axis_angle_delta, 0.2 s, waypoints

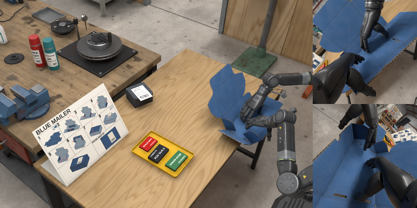R 533 -38 815, 2 2 -100, 23 97 3, 96, tips 15 -10 122, 21 106 124, 4 107 125, -13 107 121, -28 105 102. L 451 80 848, 0 0 -100, -96 27 0, 96, tips 15 12 123, 21 -106 124, 4 -106 125, -13 -107 122, -27 -102 103. Base. Camera 208 1316 2093, 43 -60 -68, -81 -59 0

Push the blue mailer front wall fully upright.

right position: -0.2 -0.3 -1.3; rotation: -0.82 0.58 -0.01 1.7; thumb: 0.0 0.2 0.0; index: 0.0 0.0 0.0; middle: -0.1 -0.2 0.1; ring: 0.0 0.1 0.0; little: 0.0 0.0 0.0
left position: 0.5 0.0 -0.4; rotation: -0.46 0.88 -0.15 0.1; thumb: 0.0 -0.1 0.0; index: 0.0 0.0 0.0; middle: 0.0 0.0 0.0; ring: 0.0 0.0 0.0; little: -0.1 -0.2 -0.2
base: 0.0 0.0 0.0
